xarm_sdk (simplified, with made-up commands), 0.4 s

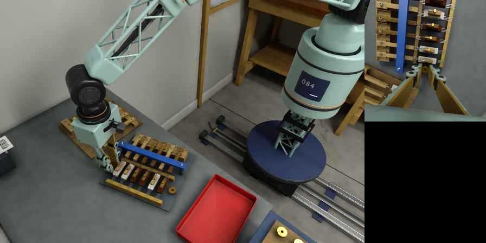R 983 -364 51, 0 0 -100, 95 32 0, 23. Base. Camera 1205 156 785, -53 -46 -72, -66 75 1
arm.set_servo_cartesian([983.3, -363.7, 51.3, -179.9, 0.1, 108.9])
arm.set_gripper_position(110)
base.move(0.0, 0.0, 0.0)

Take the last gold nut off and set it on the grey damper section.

arm.set_servo_cartesian([982.7, -363.8, 34.4, -180.1, 0.1, 108.7])
arm.set_gripper_position(70)
